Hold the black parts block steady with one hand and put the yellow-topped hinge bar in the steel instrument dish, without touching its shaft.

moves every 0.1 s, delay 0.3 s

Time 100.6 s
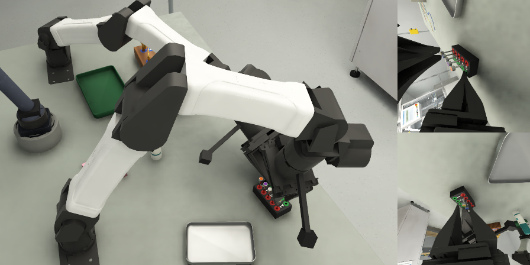C546 R541665363493592538404504472021 L539670376561548437489584554000

R501506498
R501506499500500500491
hold
hold
R500506498
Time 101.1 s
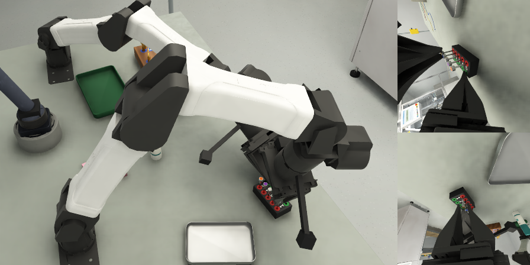C546 R541666363493592538404504472008 L539670376562548437489584553000

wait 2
R501501498500500500497
R501496498
R502490499500500499500
R503484499
R502479499
R501474500500499498500
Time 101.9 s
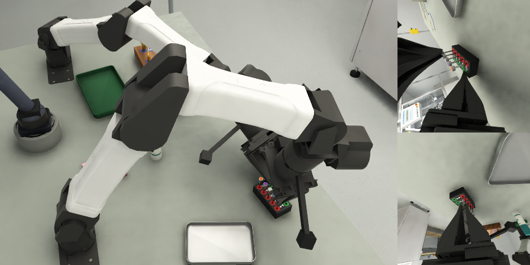C546 R541666363492592538404503472008 L539670376562548437489584553000

R499469499497498496500
R495465497493497494500
R486467494489494491500
R478473492486492489500
R469480489483492489500
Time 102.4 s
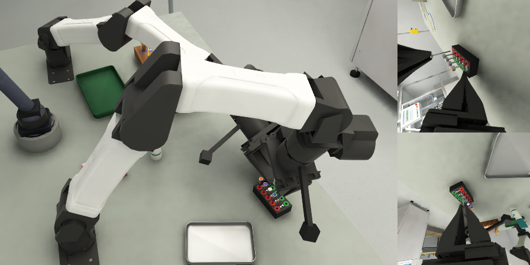C546 R540658363493593536404504471008 L539670376562548437489584553000

R465486487482492489500
R465491486483492489500
R466495486483492489500
R467499486483493489500
R468504487483492489500
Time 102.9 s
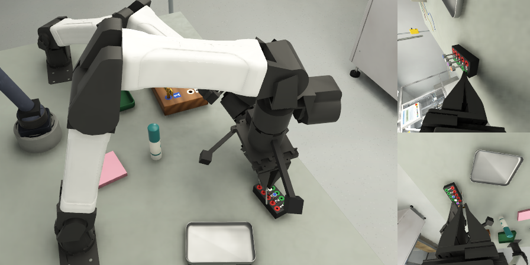C546 R528648358505599513409510459008 L539670376562548437489584553000

R470509487483493488500
R472515487483493488500
R475520488483493488500
R480525490483493489500
R486528492484494490500
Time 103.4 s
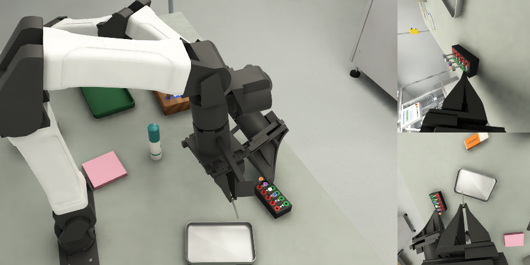C546 R513650352521597487416511446008 L539670376562548437489584553000

R491528494486494491500
R495524496488495492500
R497518497490496494500
R499510499
R499506499
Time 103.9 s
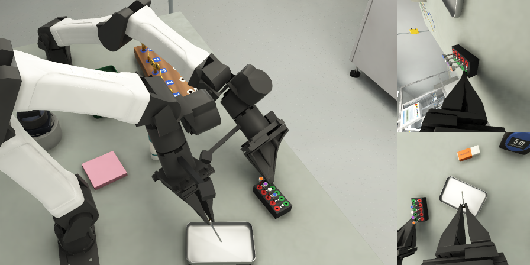C546 R505662348537587467424508436008 L539670376562548437489584553000

R499503499498500500500
hold
R499503499
R499505499
R498508500
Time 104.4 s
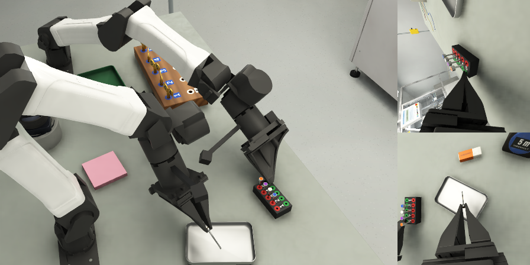C546 R505665348541583463426507433008 L539670376562548437489584553000

R498510499
R499511499499501499500
R500509499
R501507499
hold
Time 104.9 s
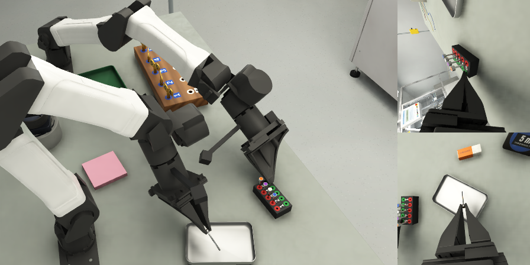C546 R505668348541584463426506433008 L539670376562548437489584553000

hold
hold
R499503498499500500516
hold
hold
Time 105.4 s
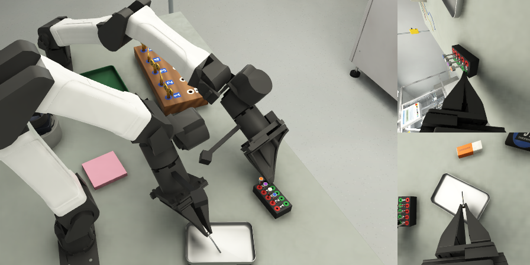C546 R505670348541583463426507434008 L539670376562548437489584553000

hold
R499501499 L482557512
R498496500 L484549511510499512500
R497489501 L487539509508499510500
R497479502 L490524506506499507500
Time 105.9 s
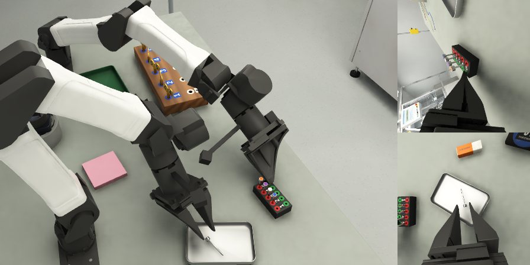C546 R505670348541583463426507433024 L539670376562548437489584553000

R499468504500500498540 L494508503504500504500
R499462505501500497540 L498490505503500504500
R498460505500500498540 L499471507
R497461504500500499523 L496454507
R496462504 L494446509500500499540
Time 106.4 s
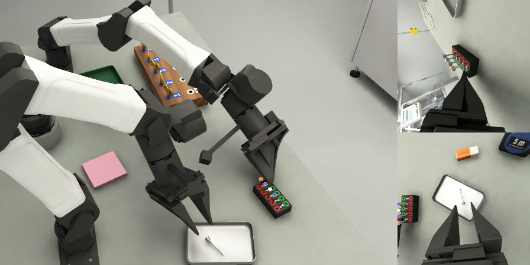C546 R503662349540584463426506433052 L539669377561549438488583554000

R496466504 L492451511500500499540
R497473504 L494455511500500498540
R499482502 L497467509499500498540
L499479506499500498535
hold
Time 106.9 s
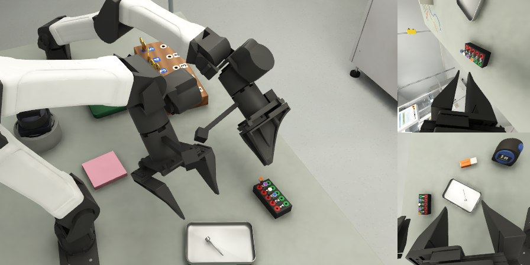C546 R501648351540584463426505433075 L537653379560552439485582556040

hold
hold
hold
hold
hold
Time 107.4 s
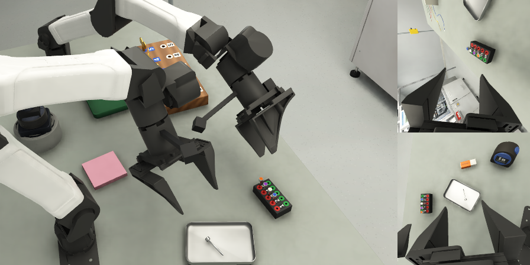C546 R501646351540584462426505433075 L536650380560552439486582555075

hold
hold
hold
hold
hold
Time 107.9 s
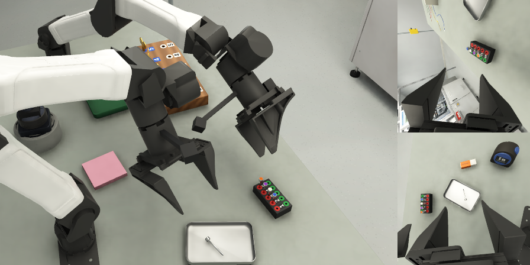C546 R501646351540584463426505433075 L536650380560552439486582555075

done
